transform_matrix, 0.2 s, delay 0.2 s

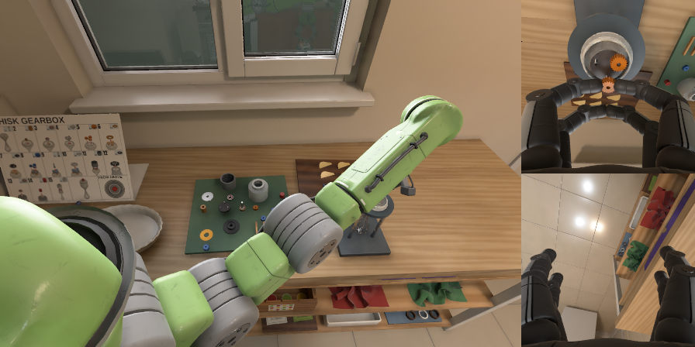R 473 -426 185, 0 0 -100, 64 77 0, 126, tips 18 -74 147, 18 74 147, -18 74 147, -18 -74 147. L 639 -19 205, 22 14 -97, -54 84 0, 11, tips 18 13 130, 18 -14 131, -18 -7 131, -18 4 131. Base. Head 28 46. Camera 105 36 705, 61 33 -72, 47 -88 0
right matrix: -0.768 0.641 0.001 0.473 0.641 0.768 0.000 -0.426 0.000 0.001 -1.000 0.185; gripper: 0.126; thumb: 0.018 -0.074 0.147; index: 0.018 0.074 0.147; middle: -0.018 0.074 0.147; ring: -0.018 -0.074 0.147
left matrix: -0.815 -0.536 0.219 0.639 -0.518 0.844 0.139 -0.019 -0.260 0.000 -0.966 0.205; gripper: 0.011; thumb: 0.018 0.013 0.130; index: 0.018 -0.014 0.131; middle: -0.018 -0.007 0.131; ring: -0.018 0.004 0.131
base: 0.000 0.000 0.000
head: 0.489 0.799

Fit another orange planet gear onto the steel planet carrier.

right matrix: -0.768 0.641 0.000 0.473 0.641 0.768 0.000 -0.426 0.000 0.000 -1.000 0.185
left matrix: -0.815 -0.536 0.220 0.640 -0.518 0.844 0.139 -0.020 -0.260 -0.001 -0.966 0.195; gripper: 0.000; thumb: 0.018 0.008 0.128; index: 0.018 -0.005 0.127; middle: -0.018 0.002 0.126; ring: -0.018 -0.005 0.126
